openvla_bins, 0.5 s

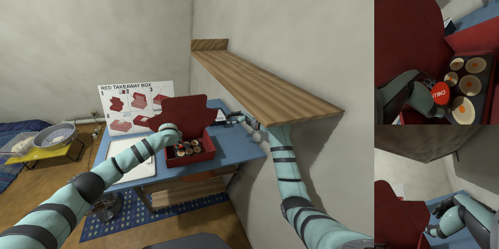R 206 -25 628, -91 22 36, 13 -67 73, 26, tips 13 20 105, 18 58 106, 4 58 105. L -44 108 672, -2 74 67, -20 66 -73, 47, tips 13 -11 104, 17 -71 105, 3 -70 105. Base. Head -11 36. Camera 1386, 2 -74 -68

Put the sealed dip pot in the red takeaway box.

128 128 128 128 128 128 80 128 128 128 128 128 128 128 128 128 127 127 128 128 128 128 101 128 128 128 128 128 128 128 128 128 128 128 128 128 128
